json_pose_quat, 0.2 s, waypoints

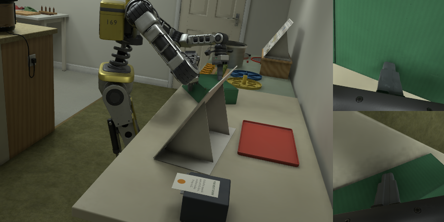R 343 4 41, 19 44 -88, -24 89 39, 0. L 507 43 95, 4 -27 -96, -13 95 -27, 0. Base. Camera -35 -1640 542, 15 92 -36, 99 -12 10
{"right": {"position": [0.343, 0.004, 0.041], "rotation": [0.120, -0.099, 0.964, 0.217], "gripper": 0.000}, "left": {"position": [0.507, 0.043, 0.095], "rotation": [0.013, -0.067, 0.988, -0.138], "gripper": 0.000}, "base": [0.000, 0.000, 0.000]}

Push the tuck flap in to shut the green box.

{"right": {"position": [0.361, 0.005, 0.032], "rotation": [0.118, -0.096, 0.965, 0.213]}, "left": {"position": [0.504, 0.043, 0.092], "rotation": [0.011, -0.067, 0.988, -0.139]}}
